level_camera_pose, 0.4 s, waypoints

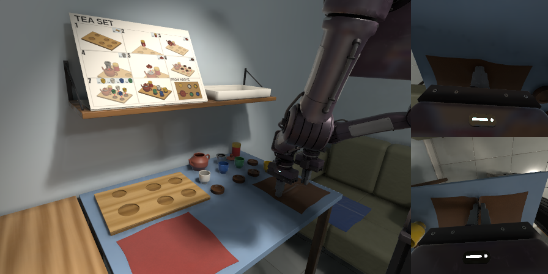R 478 488 919, 0 100 0, 60 0 -80, 5. L 322 487 802, 0 100 0, -59 0 81, 0. Base. Camera 502, 1 31 95, 100 -5 0
R620622480500600500560500420005 L580622451500600500441500581000 B500500500

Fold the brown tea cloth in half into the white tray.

R620622480499600500559501419006 L580619451499600500440499580040
